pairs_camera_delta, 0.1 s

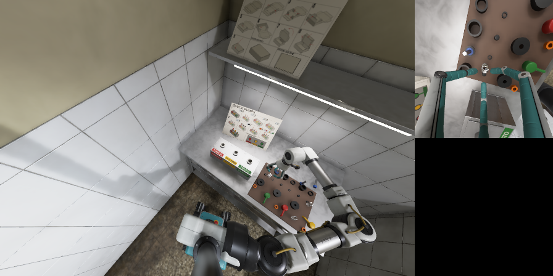R 484 251 1017, 0 53 85, -77 54 -34, 37, tips 0 -25 199, 21 12 199, -22 12 199. Base. Camera 1095, -1 -54 -84

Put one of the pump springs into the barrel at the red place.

position x=+2 y=+5 z=+5 rotation rx=+0.0 ry=+0.2 rz=-0.1 grip=+1 thumb thumb_x=+0 thumb_y=+0 thumb_z=+0 index index_x=+0 index_y=+0 index_z=+0 middle middle_x=+0 middle_y=+0 middle_z=+0 | base forward=+0 left=+0 turn_left=+0.0
